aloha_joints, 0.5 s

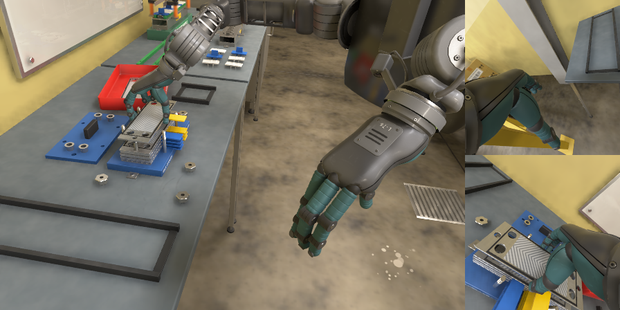R joints 77 69 -83 118 45 -88 90, 524 -360 90, 0 -3 -100, 76 -65 2, 70, tips 15 4 124, 23 89 125, 6 89 125, -10 43 56. L joints 60 56 -40 126 58 -98 51, 496 235 229, 0 0 -100, -100 0 0, 96, tips 15 12 123, 21 -106 124, 4 -106 125, -12 -107 122. Torso joints 259. Base. Camera 792 433 533, -46 -69 -56, -85 53 5
[1.040, 0.983, -0.692, 2.196, 1.007, -1.713, 0.898, 1.00, 0.015, 0.012, 0.123, 0.021, -0.106, 0.124, 0.004, -0.106, 0.125, -0.012, -0.107, 0.122, 1.341, 1.213, -1.450, 2.061, 0.793, -1.540, 1.569, 0.73, 0.015, 0.004, 0.124, 0.023, 0.089, 0.125, 0.006, 0.089, 0.125, -0.010, 0.043, 0.056, 0.259, 0.000, 0.000, 0.000]

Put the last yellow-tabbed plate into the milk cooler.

[1.040, 0.983, -0.693, 2.196, 1.007, -1.713, 0.898, 1.00, 0.015, 0.012, 0.123, 0.021, -0.106, 0.124, 0.004, -0.106, 0.125, -0.012, -0.107, 0.122, 1.324, 1.213, -1.458, 2.058, 0.776, -1.525, 1.579, 0.58, 0.016, 0.029, 0.122, 0.023, 0.077, 0.125, 0.006, 0.076, 0.124, -0.010, 0.043, 0.056, 0.259, 0.000, 0.000, 0.000]
